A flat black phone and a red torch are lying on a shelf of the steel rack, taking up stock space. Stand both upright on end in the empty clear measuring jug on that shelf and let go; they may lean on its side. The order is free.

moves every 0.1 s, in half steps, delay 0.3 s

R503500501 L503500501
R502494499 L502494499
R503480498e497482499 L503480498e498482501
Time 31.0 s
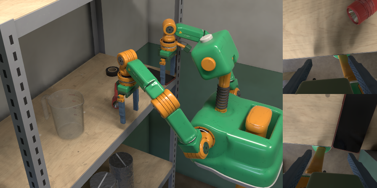C534 R525703583501600500548499587080e572663583 L487703519501600500548500588080e518665486

R504466499e500464500 L504464499e500464500
R504454499e496458501 L504454499e499458506
R504450499e492462498 L504450499e497460509
R502454499e493462500 L502454499e497460507
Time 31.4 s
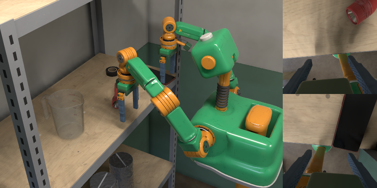C534 R525699583501600500548499587080e572659583 L486699519501600500548500588080e518661486

R502466499e499460503 L502466499e497460499
R502480499e505464504 L502480499e497466492
hold
hold
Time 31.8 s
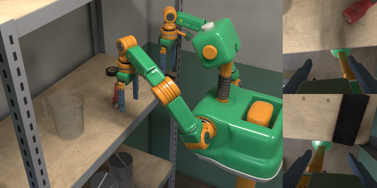C534 R525689583501600500548499588080e572650583 L487689519501600500548500588080e518652486

hold
hold
R503500501 L503500501
R496504505505504504460
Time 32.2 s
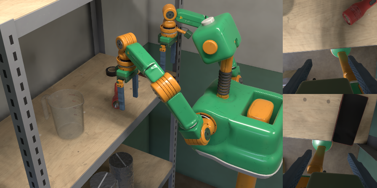C534 R525688582501600500548499587080e572648583 L487688519501600500548500588080e518650485

R483514514512512511460e509500506
R469524522520520520460e512500511
R457532533528528525476e510500508
R454536540529536526500e503502508
R459538546525540527500e498506511
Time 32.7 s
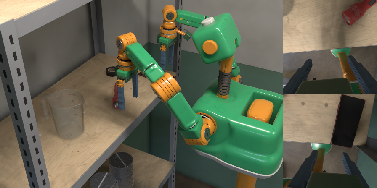C534 R523689584497600505552498585044e573648583 L486688519501600500548500588080e518650485

R472536552522542526500e499508517
R489532560519544526500e503508522
R502528558516538521500e505508526
R511522550512530514500e504510524
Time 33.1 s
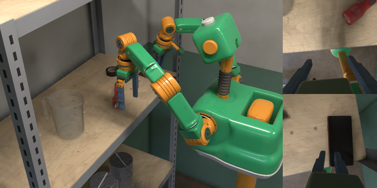C534 R512698594482594529575494566020e574649586 L486688519501600500548500588080e518650486

R512514533508520509500e504508517
hold
R504500499
hold
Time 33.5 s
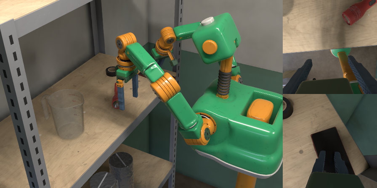C534 R512704604479588543589499545020e575650590 L486688519501600500548500588080e518650485

hold
R503500501
hold
R506500501
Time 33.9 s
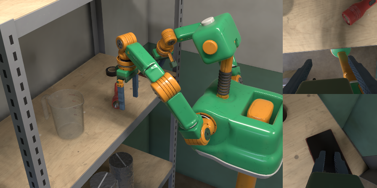C534 R512704606479587545591500542020e575651591 L486688519501600500548500588080e518650485

hold
hold
hold
R502502499
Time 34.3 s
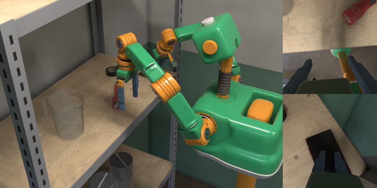C534 R513704606479587545591500542020e575651591 L486688519501600500548500588080e518650485

R502506499
R501510497e492508510
R501510497e492510513
R501510497e493508512
R503512498e495508510
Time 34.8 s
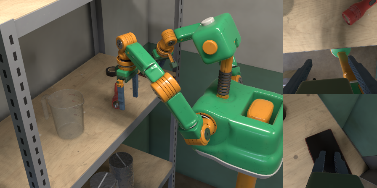C534 R513705606479587545591500542020e575651591 L486688519501600500548500588080e518650485

R503510498e495508510
R503510498e493508512
R502512499e493510512
R503512501e495510510
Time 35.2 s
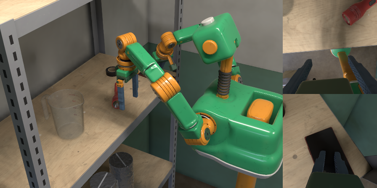C534 R512708606479587545591500542020e574652594 L486688519501600500548500588080e518650485

R502500499e499498498
hold
hold
R504500499
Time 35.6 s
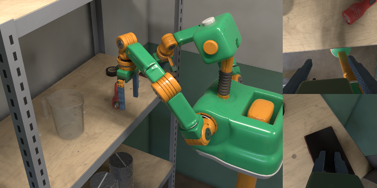C534 R512709605478586546591500542020e574654596 L487688519501600500548500588080e518650485

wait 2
R504502499
R503508501
R501510497500502500500
R498510489497506499500
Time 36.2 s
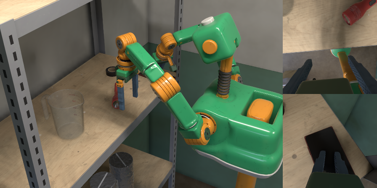C534 R512709606479587545591500542020e574653595 L486688519501600500548500588080e518650485

R492510477492508498500
R484508465488510496500
R477508458487514494500
R475508452485516495500
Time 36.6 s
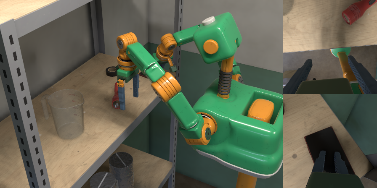C534 R512709604480587546592500540020e571653594 L487688520501600500548500588080e518650485

R476508449483516497500
R476508449483516497500
R478508448484516498500
R478508448484516498500
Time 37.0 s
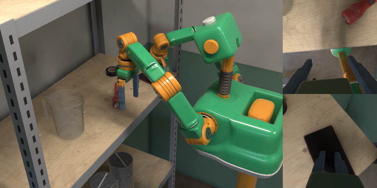C534 R508709595488591539596500529020e562655588 L487688520501600500548500588080e518650486

R480508451484516498500
R482508457486514500500
R485508469491510501500
R493508486
